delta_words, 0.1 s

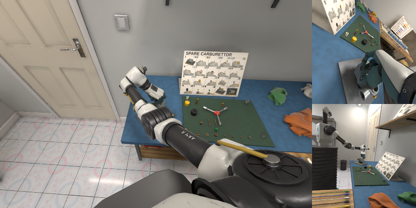R 14 596 527, 4 100 -1, 98 -5 -19, 0, tips 16 35 106, 24 55 108, 6 44 69, -10 41 61, -21 40 55. Base. Head -26 49. Camera 694, 0 76 65, 100 0 0

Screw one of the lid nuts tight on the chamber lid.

R down 1 away 1 tipaway 0 open 1t499498500i497503500m500500501r500500501l500500500 B500500500 E501500
